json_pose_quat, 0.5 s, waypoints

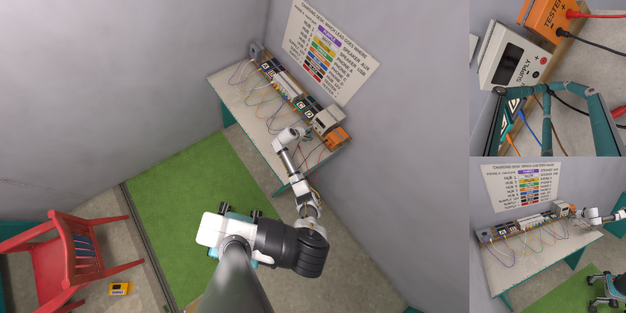R 714 -315 64, 56 -55 -61, -44 43 -79, 8, tips 0 -9 198, 10 4 200, -10 4 199. Base. Camera 30 -1 1142, 35 10 -93, 24 -97 -1
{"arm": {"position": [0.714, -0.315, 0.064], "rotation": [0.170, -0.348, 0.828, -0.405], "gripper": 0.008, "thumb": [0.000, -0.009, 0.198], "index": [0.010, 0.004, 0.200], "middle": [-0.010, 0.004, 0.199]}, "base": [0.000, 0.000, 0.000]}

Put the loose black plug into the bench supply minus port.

{"arm": {"position": [0.723, -0.325, 0.067], "rotation": [0.165, -0.339, 0.832, -0.406], "gripper": 0.000, "thumb": [0.000, -0.009, 0.199], "index": [0.006, 0.004, 0.199], "middle": [-0.006, 0.004, 0.199]}}
